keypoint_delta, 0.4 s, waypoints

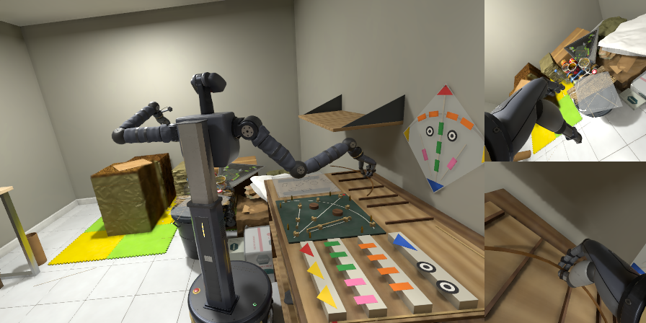R 644 520 1285, 1 100 0, 100 -1 3, 1, tips 15 38 124, 23 55 125, 6 55 125, -10 41 59, -21 40 54. L -562 217 1731, 0 100 0, -11 0 -99, 96, tips 15 12 123, 21 -106 124, 4 -106 125, -13 -107 122, -28 -104 102. Base. Camera 1427, -3 27 96, 99 11 0

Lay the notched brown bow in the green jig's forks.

R372489398505500493493500506t500505499i500497499m500498499r500500501l500500500 L500500500 B500500500
